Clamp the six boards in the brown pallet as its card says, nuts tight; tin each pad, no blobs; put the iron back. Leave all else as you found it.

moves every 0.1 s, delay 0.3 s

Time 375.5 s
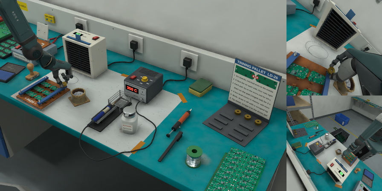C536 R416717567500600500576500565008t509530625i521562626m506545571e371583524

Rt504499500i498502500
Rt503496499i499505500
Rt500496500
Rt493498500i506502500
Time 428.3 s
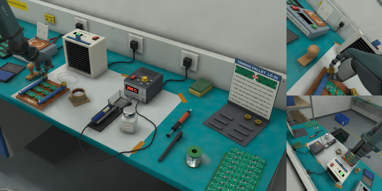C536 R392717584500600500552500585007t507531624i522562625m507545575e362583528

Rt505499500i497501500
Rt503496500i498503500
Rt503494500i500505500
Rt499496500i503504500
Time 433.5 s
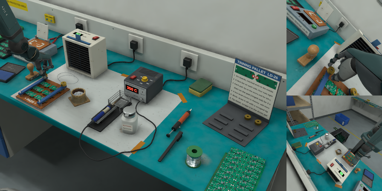C536 R392717584500600500552500585001t502535624i529558625m507545575e362583528

Rt508504499i495495497
Rt509504498i494495497
Rt510504498i493495497
Rt511505498i494494497
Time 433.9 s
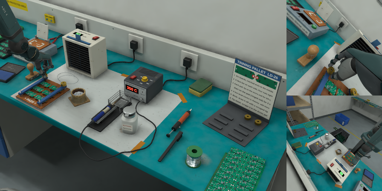C536 R391717584500600500552500585003t504534624i527559625m507545575e362583528

Rt511506498i494493497
Ri496492498
Rt506508498
Rt504505499i499496499
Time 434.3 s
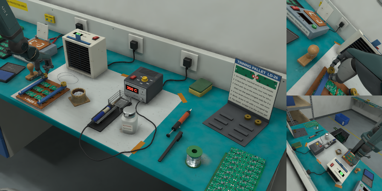C536 R391717584500600500552500585009t510529624i519562625m507545575e362583528

Rt502498500i499502500
Rt502495500i499505500
hold
hold
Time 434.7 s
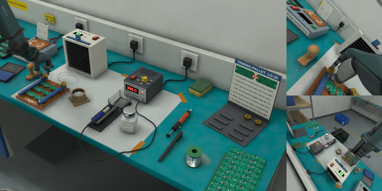C536 R392717583500600500552500585011t513528624i515564625m507545575e362583528

hold
hold
hold
Ri500501500m500499500
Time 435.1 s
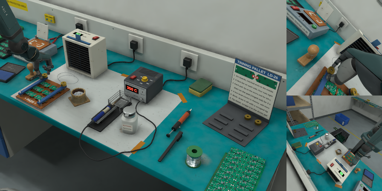C536 R391717583500600500552500585017t515524624i515568625m507545575e362583528

Rm500499499
hold
Rt500501500m499499499
hold
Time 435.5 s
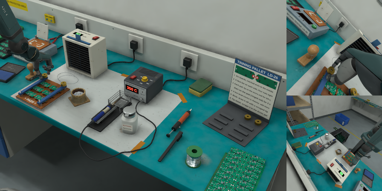C536 R391717583500600500552500585017t515524624i515568625m507544575e362583528

hold
R499500500501500499500
hold
R500500500500500500500
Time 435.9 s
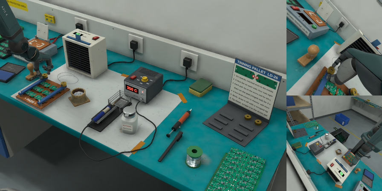C536 R391717583500600500552500585016t515525624i515568625m506543574e362583528

hold
hold
Rt500504500i500495500
hold
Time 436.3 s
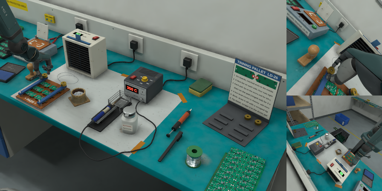C536 R391717584500600500552500585016t515525624i515568625m506543574e362583528

Rt500504500i500495500
Rt500499500i500494500
Rt500501500i500498500
Rt500505499i501494498m500500499
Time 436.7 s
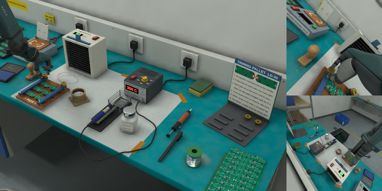C536 R391717583500600500552500585012t515527624i515565626m506543574e362583528

Rt501509498i502493497m500500497
Ri501493498
Rt501509498i501492498m500500497
Rm500500497
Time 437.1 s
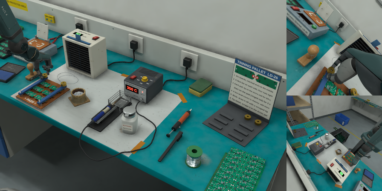C536 R391717584500600500552500585011t515528624i515563625m506543573e362583528

Rm500500497
Rm500500497
hold
Rm500500497
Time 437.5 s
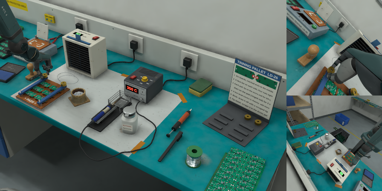C536 R391717583500600500552500585010t515528624i515563625m506543569e362583528

hold
hold
Rm500501497
hold
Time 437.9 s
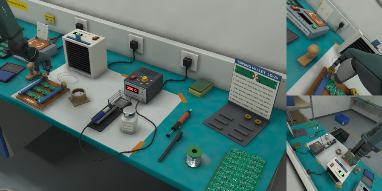C536 R391717583500600500552500585010t515528624i515563625m506544566e362583528

hold
hold
hold
hold
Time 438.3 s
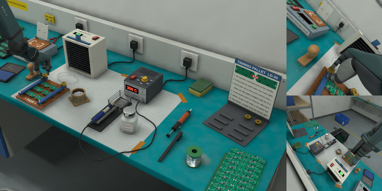C536 R391717583500600500552500585011t515528624i515563625m506545563e362583528

hold
Rt501505499i501495499m500500501
Rt500497500i500503500m500500502
Rt499495500i501505500m500500503
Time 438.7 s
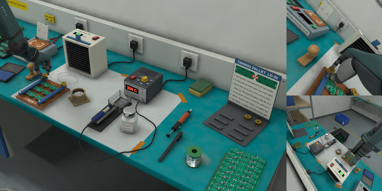C536 R391717583500600500552500585011t515528624i515563625m506545563e362583528

Rt494497500i505503500m500500503
Rt489501500i511499500
Rt485505500i514495500m500500502
Rt489508500i511493500
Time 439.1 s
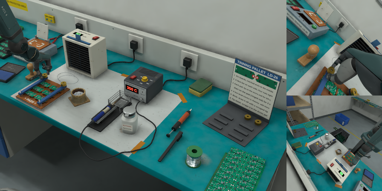C536 R391717584500600500552500585016t514525624i517567625m506544566e362583528

Rt495508500i504492499m500500502
Rt503510499i497491498
Rt507510499i494490498
Rt509506500
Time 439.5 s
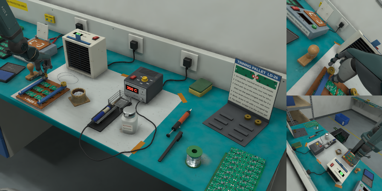C536 R391717584500600500552500585006t500531624i531560626m506544568e362583528

Ri495493498m500500501
Rt508504499i495494497
Rt509504499i494494497
Rt511504498i494494497
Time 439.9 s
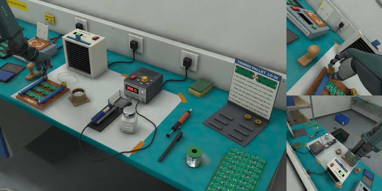C536 R391717584500600501552499585002t503534625i528558626m506544569e362583528

Rt511505498i493494497
Rt512506498i494493497
Rt511508498i495492497
Rt509509498
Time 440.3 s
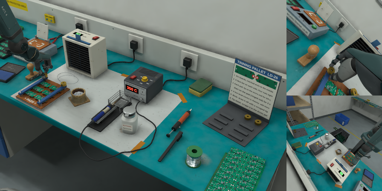C536 R391717584500600500552499585008t507531624i522562626m506544569e362583528

Rt505499500i498500500
Rt503496500i499503500
Rt502495500i499505500
Rt498496500i502503500
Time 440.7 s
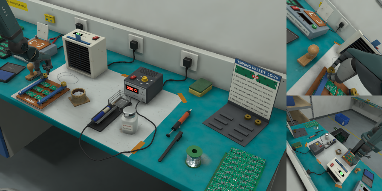C536 R391717584500600500552500585010t515529625i516563625m506544569e362583528

Rt490499500i508501500
Rt485504500i514496500
Rt484508500i514493500
Rt492509499i508492499
